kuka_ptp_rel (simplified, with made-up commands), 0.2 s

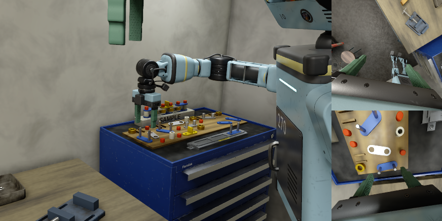R joints 97 50 -89 82 -91 90 -22, 521 -349 1042, 0 0 -100, -81 59 0, 75. L joints -19 146 40 67 135 -106 16, 440 362 1399, 0 0 -100, 0 -100 0, 110. Torso joints 515. Base. Camera 331 850 1418, 9 -96 -26, -99 -11 6

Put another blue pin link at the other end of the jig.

R: PTP_REL {A1 -0.05, A2 -0.38, A3 -0.02, A4 -0.43, A5 -0.04, A6 -0.04, A7 -0.17}
L: PTP_REL {A1 -0.11, A2 -0.01, A3 -0.02, A4 -0.15, A5 -0.03, A6 -0.01, A7 -0.13}
